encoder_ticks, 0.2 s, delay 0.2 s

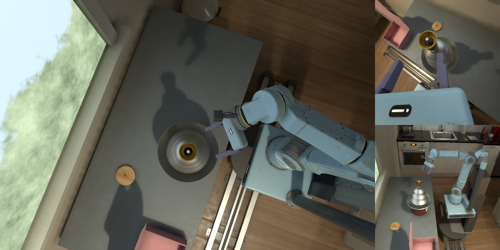R joints 26 -13 14 109 35 68 91, 448 64 1219, 61 53 -59, 65 -76 -1, 72. Torso joints 412. Base. Camera 492 143 1950, 3 -10 -99, -94 -33 0
2341,1896,2202,3286,2443,2817,3079,72,412,0,0,2048

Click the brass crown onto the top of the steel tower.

done
